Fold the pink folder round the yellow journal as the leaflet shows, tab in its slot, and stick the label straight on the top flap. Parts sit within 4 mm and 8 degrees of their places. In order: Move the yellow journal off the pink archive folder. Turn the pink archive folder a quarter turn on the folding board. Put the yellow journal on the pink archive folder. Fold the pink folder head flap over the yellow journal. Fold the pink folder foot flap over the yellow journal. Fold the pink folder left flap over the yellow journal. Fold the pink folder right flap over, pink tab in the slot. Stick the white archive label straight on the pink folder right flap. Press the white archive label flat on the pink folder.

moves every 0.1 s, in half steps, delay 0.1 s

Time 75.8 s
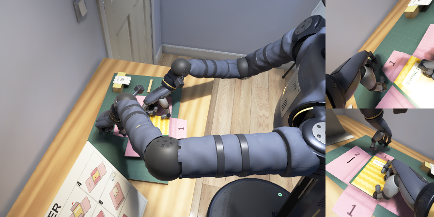C547 R490715434504591458400500490026t516518606i516575608m506543574r490540566l478539560e580698491 L453715418509599495588489454027t516482606i516424608m506457574r490460566l479461560e501637340

R502516500 L502526500
L502516500
L504506499
L508506498
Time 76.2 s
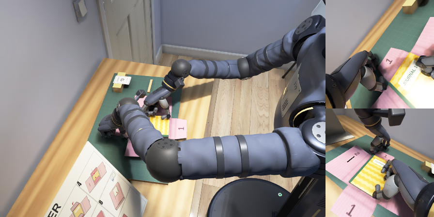C547 R490716434504591458401499490026t517519606i517575607m506543574r490540566l478539560e581698491 L454719418509599495588490454027t516482606i516424607m506457574r490460566l479461560e501639340

Rt498499500 L510506500i500501501
L510506500
Rt498499501 L508504498500500498500
Rt499499501i499500501 L506502499i500501501
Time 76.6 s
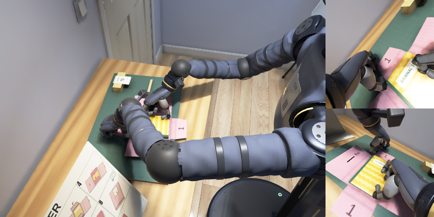C547 R490716434504591458401499490026t517519606i517575607m506543574r490540566l478539560e581698491 L456719418508600495588490454027t516482606i516424607m506457574r490460566l479461560e501639340

L506500499
Rt498499501i499501501 L504492499i500503500
L504486499
L508478500i501505499e499480496
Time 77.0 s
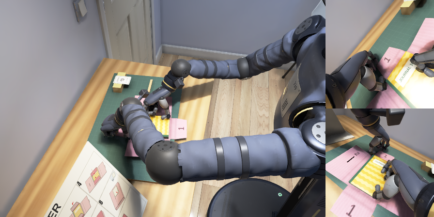C547 R490716434504591458401500490026t517518606i516575607m506543574r490540566l478539560e581698491 L456718418509599495588490454028t516482606i516422609m506457574r490460566l479461560e501639339

Rt498500501 L512472500i501506499
L516470501i501507498
L518474500
L506480501i501508498
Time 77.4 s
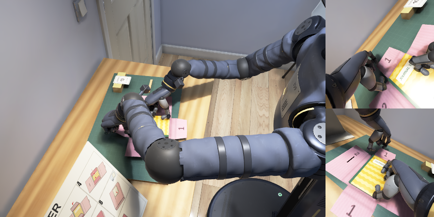C547 R490716434504591458401500490026t517518606i516575607m506543574r490540566l478539560e580698491 L458712418509600495589490455028t516482606i516421609m506457574r490460566l479461560e501634337

L490490502
L476510503
Rt497499501i499501501 L472530502i500498500
L478542500i499496501
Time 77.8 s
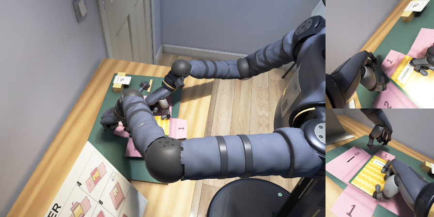C547 R490716434504591458401499490026t517519606i516575607m506543574r490540566l478539560e580698491 L457710418509599495588489454024t516482606i517429607m506457574r490460566l479461560e501634338

L488540500
L498530500
Ri499502501 L504518501500500498500i500499500e499504506
L508510500497500496500e499496506
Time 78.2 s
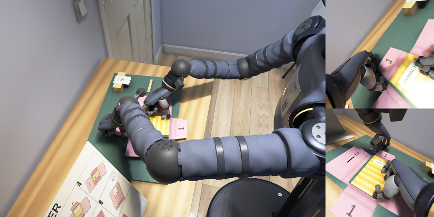C547 R490716434504591458400500490026t516518606i516575607m506543574r490540566l478539560e580698491 L455718418510599495588489454026t516482606i516425608m506457574r490460566l479461560e501639340

L512502500497500496500
L512494500
L509486502500500498500
L509478506
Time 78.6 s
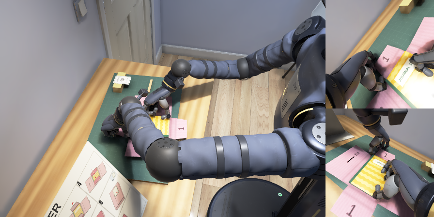C547 R490716434504591458400500490026t516518606i516575607m506543574r490540566l478539560e580698491 L457718418512599494588487454027t516482606i516424608m506457574r490460566l479461560e501638340

L514472507
L522468508502500502500
Rt497499501 L531468510507498505500
L537472511508496500500
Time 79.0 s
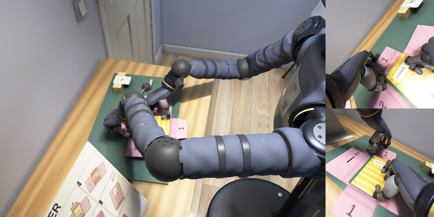C547 R490716434504591458400500490026t516518606i516575607m506543574r490540566l478539560e580698491 L461713419511599494588487454027t516482606i516424608m506457574r490460566l479461560e501635338

L542480508509494496500e502488481
L542492504511494494500i500501499e502494481
L540504498515492493500e503506475
L536514497517490495500e504518469
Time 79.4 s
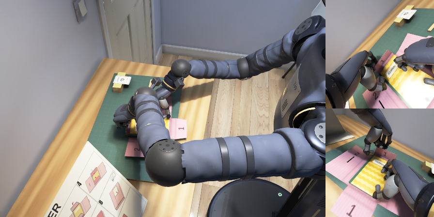C547 R490716434504591458400500490026t516518606i516575607m506543574r490540566l478539560e580698491 L470708421512599502590490457027t516482606i516424608m506457574r490460566l479461560e502632334

Ri499502501e504504499 L530520496520490498500i500501500e506524468
L522526498521488504500
L516528497522486508500i500501501
L516532497520488508500
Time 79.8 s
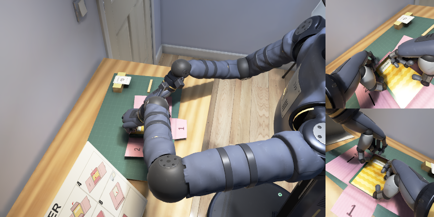C547 R490716434504591458400500490026t516519606i516575608m506543574r490540566l478539560e580698491 L476710421511598518593496464027t516482606i516423606m506457574r490460566l479461560e503637327

L512534498514492509500
Rt497497501i499504500 L506534501508494511500i500504501
R498514502i499504500 L498520502506494511500i500503500
R500502502t497498501 L500512502
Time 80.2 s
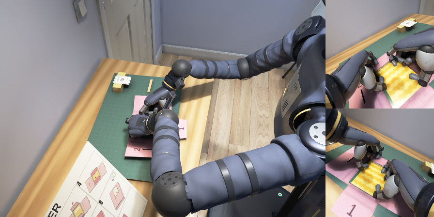C547 R490716434504591458400499490026t516519606i516575608m506543574r490540566l478539560e581698491 L478715422501595530595509471026t516482606i516425608m506457574r490460566l479461560e505646323

R500488502 Lt501500500
R498486500t498498501i500499500 L498512500498500500500
Rt501500500i500498500 Lt502501501
Rt502501499i500497500 Li500500501
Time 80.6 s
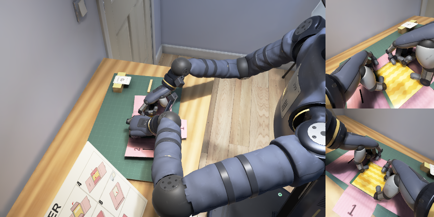C547 R490714434504591458400500490029t513517607i516578608m506543574r490540566l478539560e580698491 L478715422498595532595511472025t516481606i516426608m506457574r490460566l479461560e505647323

Rt502501499 Lt501501501i500499501
Lt500501501
hold
R498502502t501500500 Li500498500
hold
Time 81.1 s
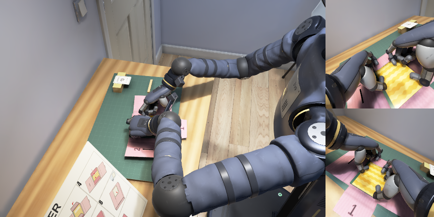C547 R490714434504591458400500490027t516518607i516575608m506543574r490540566l478539560e580698491 L478715422498595532595511472025t517481606i517426608m506457574r490460566l479461560e505647323

R496502503 Li499498500
hold
Lt499502501
hold
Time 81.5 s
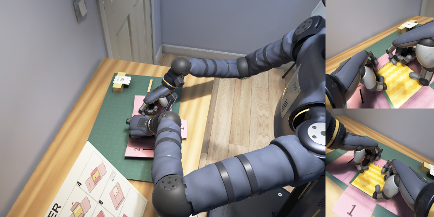C547 R490714434504591458400500490027t516518607i516575608m506543574r490540566l478539560e580697491 L478715422498595532595511472026t517481606i516425608m506457574r490460566l479461560e505647323

R504494501500502502500t499494506i499508508
R511480502504508507500t499489513i499516517 L498512500
R517472503505510513500t499480516i499523515
R523472502505510515500t500480511i500517507
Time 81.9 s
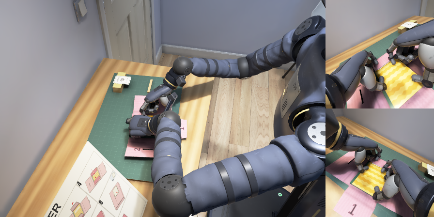C547 R491712434501591459400497493037t516512614i515585619m506543574r490540566l478539560e581698492 L478715422498595532595511472026t516482606i516424608m506457574r490460566l479461560e505647323

R529478502507510513500t501487504
R531480502507510513500t500496501
R533484502505510513500t499498500
R535486503505510513500
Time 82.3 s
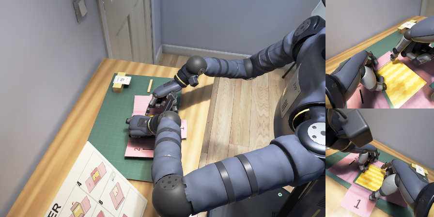C547 R496706435487592464401486500065t516493625i515602625m506543574r490540566l478539560e587700493 L478715422498595532595511472026t516482606i516424608m506457574r490460566l479461560e505647323

R535488503507508513500
R535492503507508513500
R535496503507510513500
R537500501507510513500
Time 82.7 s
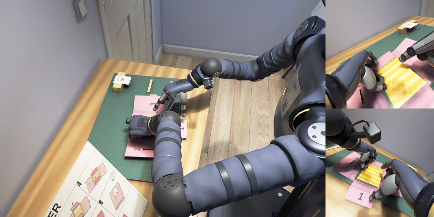C547 R504703436475592469403476506066t515492624i515602625m506543574r490540566l478539560e596703494 L478715422498595532595511472026t516482606i516424608m506457574r490460566l479461560e505647323

R535508501507508513500e545510501
R529518500507508513500
R516520501504506509500
R506512501
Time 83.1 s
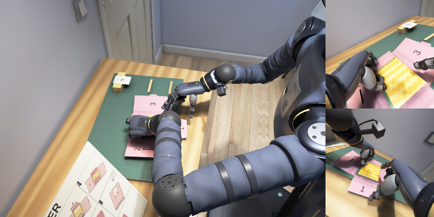C547 R511704436464590476407465511066t515492624i515602625m506543574r490540566l478539560e606706493 L478715422498595532595511472026t516482606i516424608m506457574r490460566l479461560e505647323

hold
hold
hold
R494518501
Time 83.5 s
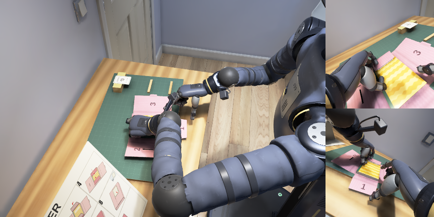C547 R512706436462589477408464512066t515492624i515602625m506543574r490540566l478539560e609707493 L478715422498595532595511472026t516482606i516424608m506457574r490460566l479461560e505647323

R492536500
R492538500
R490530502 Li500501500
R484518501 Lt500502501
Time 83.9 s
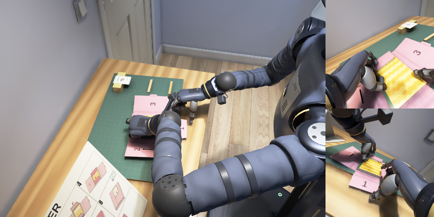C547 R511712436462590477408464512066t515492624i515602625m506543574r490540566l478539560e611707492 L478715422498595532595511472026t516482606i516424608m506457574r490460566l479461560e505647323

R480508502
R482496502
R484490501
R486482501
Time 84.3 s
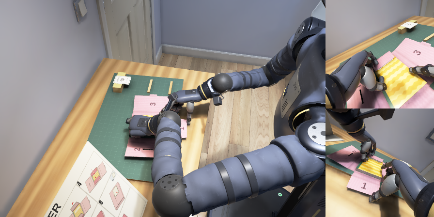C547 R508713436462590477407464512070t515488623i515602625m506543574r490540566l478539560e609708491 L478715422498595532595511472026t516482607i516425608m506457574r490460566l479461560e505647323

R486478503t500506502
R484472503t500508503
R482470502t501511503 Li500499500
R474468501500500500500t501512504
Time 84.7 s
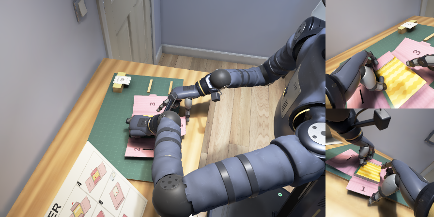C547 R506708437462590477407464512072t515485622i515602625m506543574r490540566l478539560e605707491 L478715422498595532595511472026t516481607i516425608m506457574r490460566l479461560e505647323

R464468503497498496500t501510503
R456474505494496491500t500507502
R454484505491496487500
R452498503487496484500
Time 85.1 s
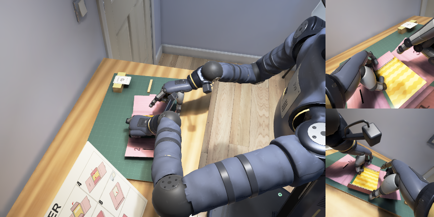C547 R498701437467591473406469511062t516496625i515602625m506543574r490540566l478539560e595705491 L478715422498595532595511472026t516481607i516425607m506457574r490460566l479461560e505647323

R452510503486494482500t499500500
R458518502484492481500t500499500
R464526501484490479500t500498499e466480505
R472530502489490478500t500498499
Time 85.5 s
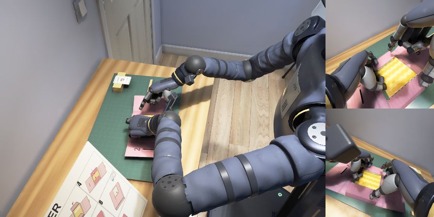C547 R489704437482591462402484509063t515495625i515602625m506543574r490540566l478539560e585701491 L478715422498595532595511472026t516481607i516424607m506457574r490460566l479461560e505647323

R480530500496490478500t500498499
R489528498499492484500t499499500
R495522497500496490500 Lt499503500
R498518498t498501500
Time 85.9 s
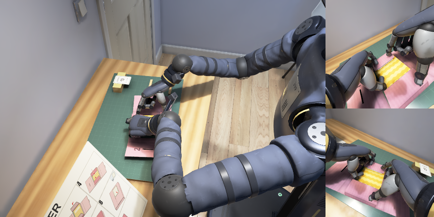C547 R486709436498591458400499502068t516490624i515602625m506543574r490540566l478539560e579697491 L478715422498595532595511472026t516481607i516424607m506457574r490460566l479461560e505647323

R500514500500500498500 L500510498i499500501
L498494492500498498500t500503501
R500508502t497502500 L497474484501496494500t501503501e501472484
L492450471501494496500t501502500i500500499
